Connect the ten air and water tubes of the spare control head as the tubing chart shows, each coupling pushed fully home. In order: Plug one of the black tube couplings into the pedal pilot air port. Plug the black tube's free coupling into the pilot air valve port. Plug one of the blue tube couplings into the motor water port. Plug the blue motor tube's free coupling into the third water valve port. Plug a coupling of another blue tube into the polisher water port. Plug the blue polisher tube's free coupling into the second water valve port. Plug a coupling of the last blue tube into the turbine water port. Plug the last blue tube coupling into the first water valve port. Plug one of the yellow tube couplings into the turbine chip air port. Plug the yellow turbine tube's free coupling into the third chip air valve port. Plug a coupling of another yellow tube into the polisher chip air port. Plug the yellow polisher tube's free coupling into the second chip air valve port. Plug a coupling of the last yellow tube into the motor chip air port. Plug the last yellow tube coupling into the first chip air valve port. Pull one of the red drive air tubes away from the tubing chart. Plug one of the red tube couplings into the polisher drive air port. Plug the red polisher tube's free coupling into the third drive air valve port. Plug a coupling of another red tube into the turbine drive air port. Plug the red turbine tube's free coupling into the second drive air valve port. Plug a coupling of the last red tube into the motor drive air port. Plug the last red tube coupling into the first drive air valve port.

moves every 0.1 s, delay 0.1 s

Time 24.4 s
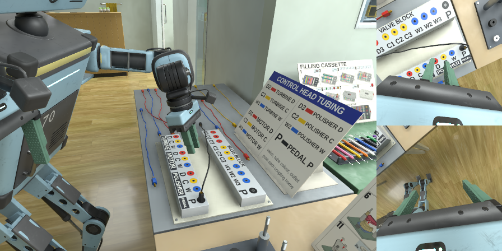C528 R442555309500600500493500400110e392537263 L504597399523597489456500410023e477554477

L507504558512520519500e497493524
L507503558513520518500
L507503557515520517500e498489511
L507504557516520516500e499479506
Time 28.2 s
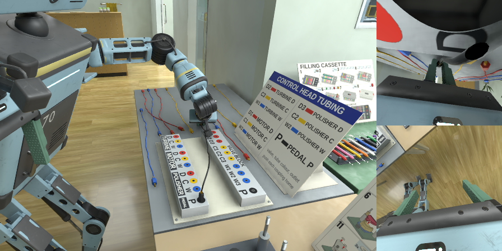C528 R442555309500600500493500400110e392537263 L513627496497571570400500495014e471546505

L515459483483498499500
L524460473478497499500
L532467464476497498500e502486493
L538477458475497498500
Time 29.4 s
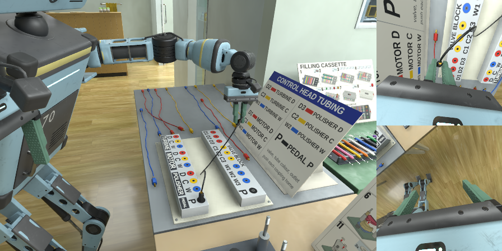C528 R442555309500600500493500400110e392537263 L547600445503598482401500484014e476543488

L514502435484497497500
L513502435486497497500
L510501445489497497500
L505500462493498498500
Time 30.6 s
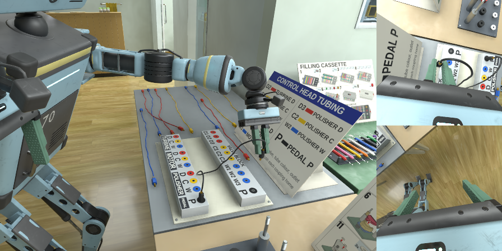C528 R442555309500600500493500400110e392537263 L554600396512585450403500477014e474550447

L493499485498500500500
L492498483498499500500
L492497481498499500500
L493499483498499499500
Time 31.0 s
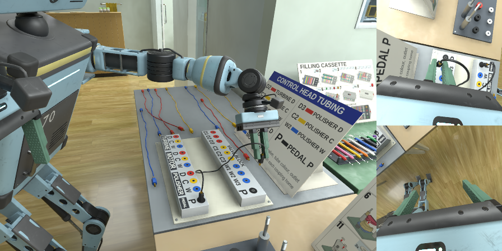C528 R442555309500600500493500400110e392537263 L551599389513584448403500476014e476550453

L492512483
L490527484499500500500
L492531487
L496526493
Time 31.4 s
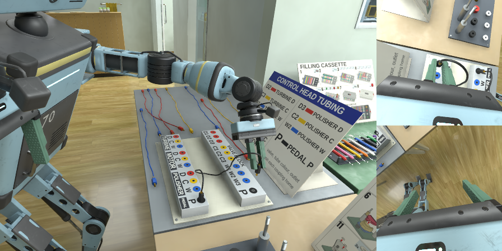C528 R442555309500600500493500400110e392537263 L548604382514583446403500475014e475554453

L499515498
L500505500
hold
hold
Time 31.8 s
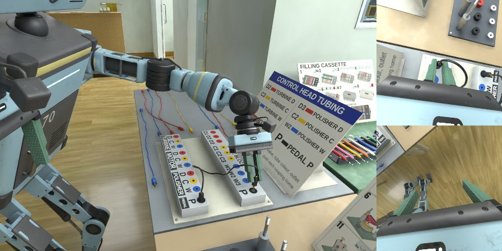C528 R442555309500600500493500400110e392537263 L547611380514583446403500475014e474558451

hold
L500504500498500499500
L500506500496500499500
L500508501496500499500
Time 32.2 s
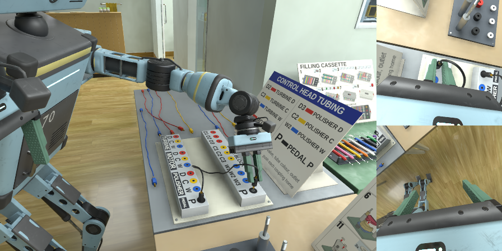C528 R442555309500600500493500400110e392537263 L546611380514582445403500475014e475558452

L500507500498500500500
L499509500
L498510499
L498510499501500501500
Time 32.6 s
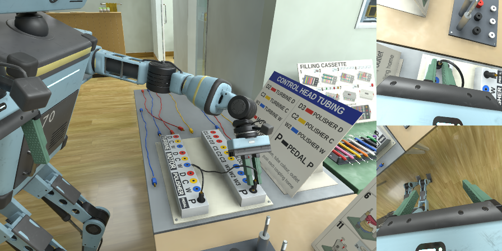C528 R442555309500600500493500400110e392537263 L547614380515580442403500475014e475561454

hold
hold
L498514500
L497521501502501502500
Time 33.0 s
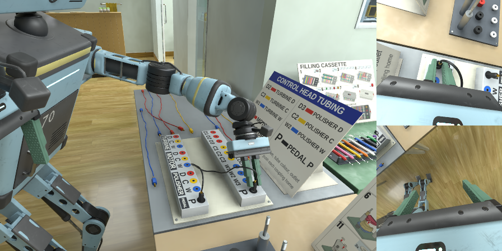C528 R442555309500600500493500400110e392537263 L547615380515580442403500475014e474561453

L497521501
L497514501
L498507500501500501500
L499499499501500500500
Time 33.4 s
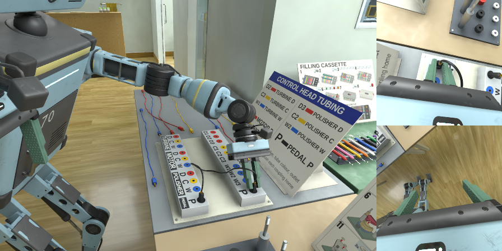C528 R442555309500600500493500400110e392537263 L547617380515580442403500475014e474563451

L499498499500500500500
hold
hold
hold
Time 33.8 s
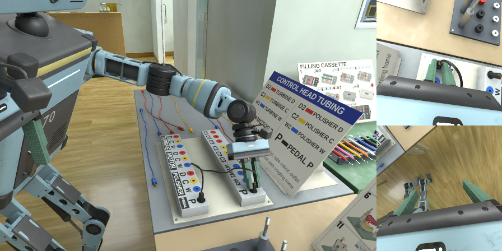C528 R442555309500600500493500400110e392537263 L547617380515580442403500475014e474563454

hold
L500500500500500500500
hold
hold
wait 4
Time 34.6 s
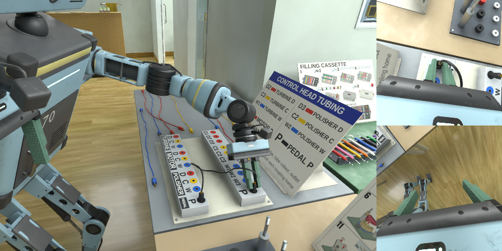C528 R442555309500600500493500400110e392537263 L547617380515580442403500475014e474563453

hold
L500500500500500500510
L500500500500500500509
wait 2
L500498502
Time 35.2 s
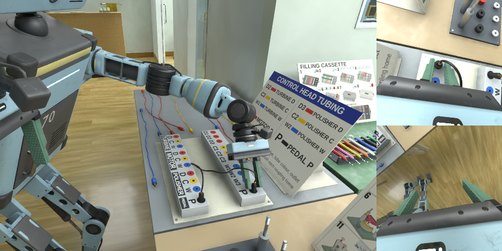C528 R442555309500600500493500400110e392537263 L547617380515580442403500475023e474562453

L498489507
L496480513501499500500
L492479521503494501500
L486482525505489502500
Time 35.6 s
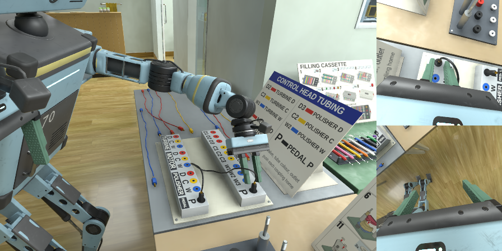C528 R442555309500600500493500400110e392537263 L546613383516580443403500474023e476560460

L481486530508484503500
L477490534510478505500e500468539
L473494537511474507500e498466531
L472496538512472509500e496470524
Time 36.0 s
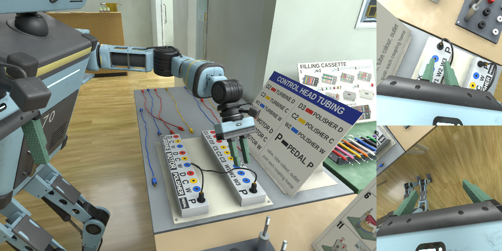C528 R442555309500600500493500400110e392537263 L538606395524587456412500453023e477550479

L472497538511471510500e497476516
L473498536510471512500e496480513
L473497535509471513500e496482510
L473498534509471514500
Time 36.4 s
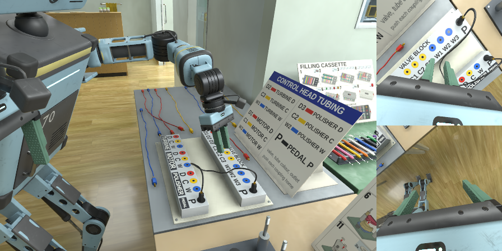C528 R442555309500600500493500400110e392537263 L527605411524595481439499421023e476539488

L475498533507471514500
L475498532505471515500
L475498533503470516500
L475498532502470516500e493499521
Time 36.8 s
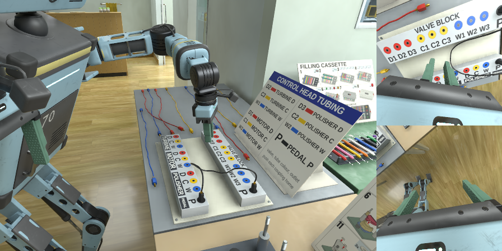C528 R442555309500600500493500400110e392537263 L516604426509600497478500403023e474535493

L476498531500471516500e491498524
L475498532498471516500
L475498532497470516500
L475498532495470515500
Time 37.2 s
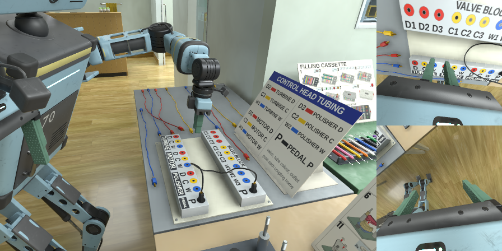C528 R442555309500600500493500400110e392537263 L505603439487599497521499402023e470535504

L476498531493471514500
L476498531492471513500e471508543
L476499531491472512500e465508544
L475498532490472510500e457509546
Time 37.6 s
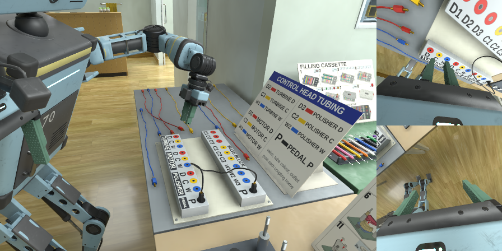C528 R442555309500600500493500400110e392537263 L495603453472593478562500421023e460539522

L474498533488471509500e450510545
L474498533487471508500
L473499534487471507500
L472500534486472506500
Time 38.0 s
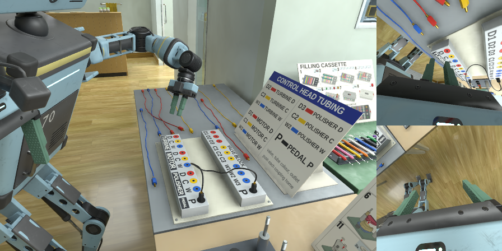C528 R442555309500600500493500400110e392537263 L484602467475583451589499454023e439543542

L472503534486472504500
L471509535486473502500
L473517531487474500500
L477526522488476499500
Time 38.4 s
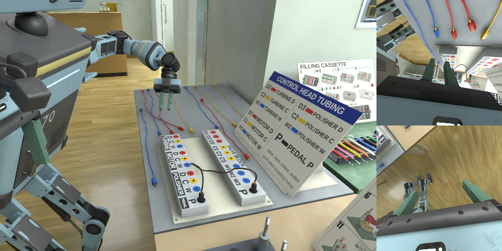C528 R442555309500600500493500400110e392537263 L472603482496569428600500494023e407548554

Re501500500 L483530514490481499500e460506499
L489529507494488499500
L495522503497494499500
L497512501
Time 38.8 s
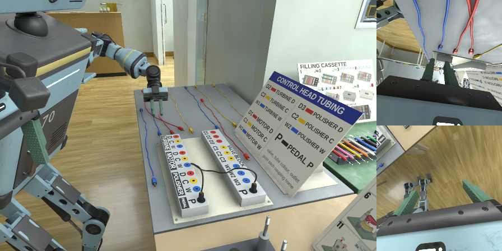C528 R442555309500600500493500400110e392537263 L465615489518558421597500523023e388551555

hold
hold
L503504489
L506510477
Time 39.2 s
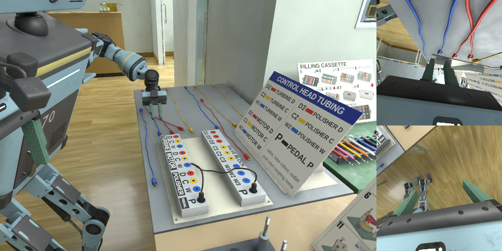C528 R442555309500600500493500400110e392537263 L464618490520557421597500524023e388551555

L508515470
L508518470500499500500
L505517480
L502513491
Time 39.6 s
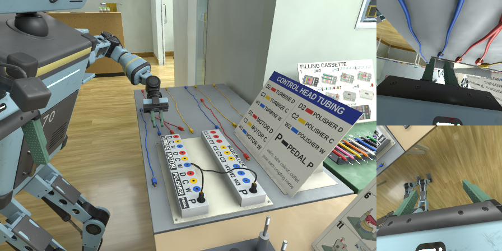C528 R442555309500600500493500400110e392537263 L467624478520558421597500524023e400551555

L501509497500500500500
L501507499
L500504500
hold
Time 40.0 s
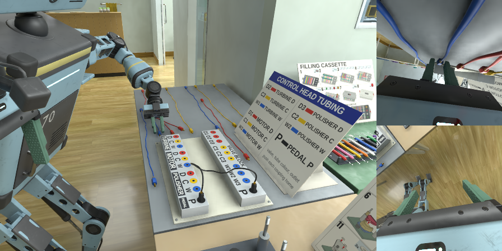C528 R442555309500600500493500400110e392537263 L468628476520558421597500525023e405551554

hold
L500501500500500500476
hold
hold
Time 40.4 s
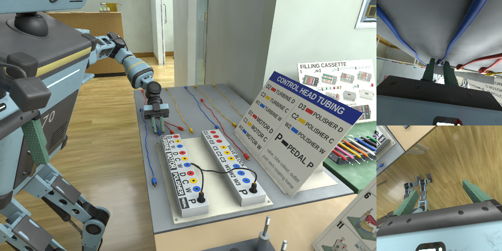C528 R442555309500600500493500400110e392537263 L468628476521557421597500525016e405551554

hold
L500495498500501501500
L501483496501502501500
L503472493505506501500
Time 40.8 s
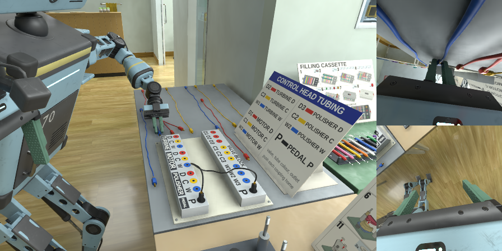C528 R442555309500600500493500400110e392537263 L468628476520557421597500525014e405551554

L505467491511514502500
L508467486516520502500
L512468479521524501500
L514473473523526499500
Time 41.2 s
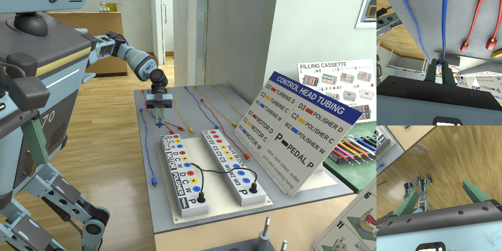C528 R442555309500600500493500400110e392537263 L470615471505568427600500507014e409550554

L515479470522526497500
L516484469521526495500
L516488467521527493500
L516491467520527490500
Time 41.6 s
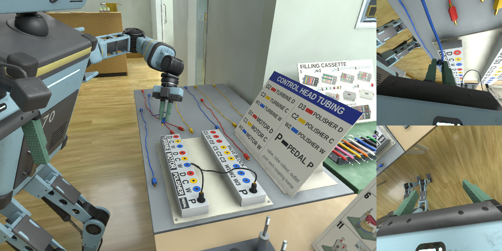C528 R442555309500600500493500400110e392537263 L476605459485588456595500468014e437543543

L515494467519527488500
L515494468518526486500
L515494467516527485500
L516494468514527484500e529480448
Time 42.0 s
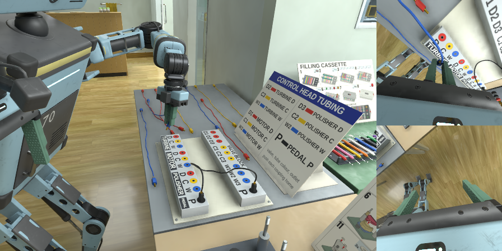C528 R442555309500600500493500400110e392537263 L482602445491599489575500434014e460534522

L516495467513527482500e522478452
L516495466511527480500
L516496465509527479500
L517498463507527478500
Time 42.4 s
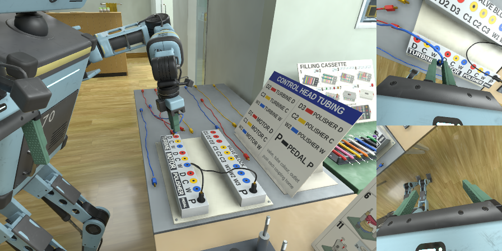C528 R442555309500600500493500400110e392537263 L489600431517598507543500410014e470526500

L518503463504526478500
L516511466502524480500
L513520471500522482500e507511479
L509526480500516487500e507514484
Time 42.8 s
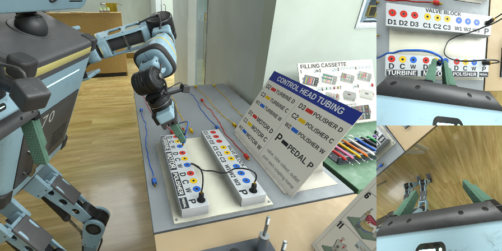C528 R442555309500600500493500400110e392537263 L496601415549587502505499400014e474525486

L504527490499508494500e505517490
L501520497
L500510500
hold
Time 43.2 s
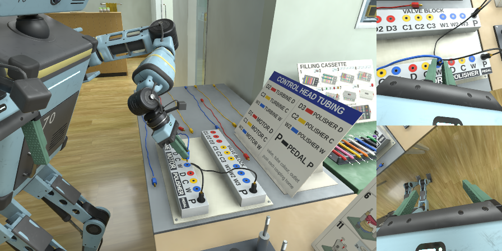C528 R442555309500600500493500400110e393538263 L498612410558581493490499400014e476532481

L500501500
hold
L499502500501500499500
L499504500501500498500
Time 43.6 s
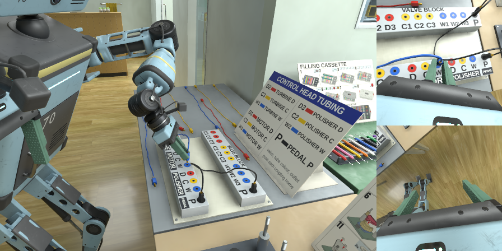C528 R442555309500600500493500400110e393537263 L498612410558581493490499400014e476532481

L499506500501500498500
L499507500
L499508501
L499509501
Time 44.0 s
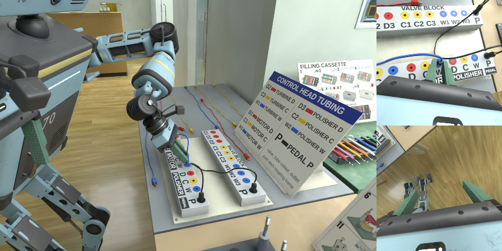C528 R442555309500600500493500400110e393537263 L498615410560580494490500400014e476534479

L499509500500500501500
hold
hold
hold
L498510501500500503500
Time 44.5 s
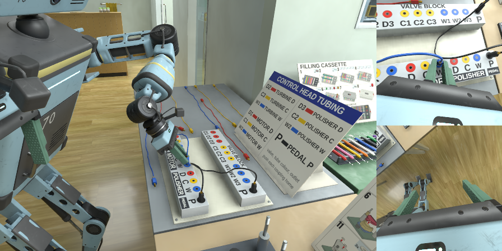C528 R442555309500600500493500400110e393537263 L498616410561579495491501400014e477535479

L497516501501500504500
L497516501e501506498
L497512501e500502497
L498505500500500502500
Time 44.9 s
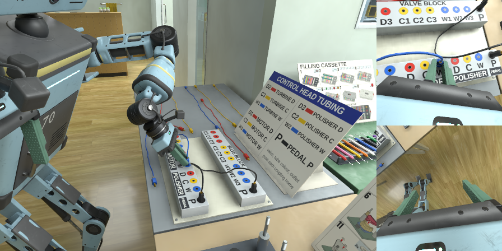C528 R442555309500600500493500400110e392537263 L498618410560580495491501400014e477536478

L500499499500500500500
L500498499
hold
L500498499499500499500
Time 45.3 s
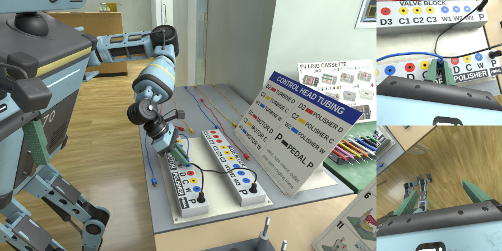C528 R442555309500600500493500400110e392537263 L498618410560580495491501400014e477536478

hold
hold
L500500500500500500500
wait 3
L500500500500500500510
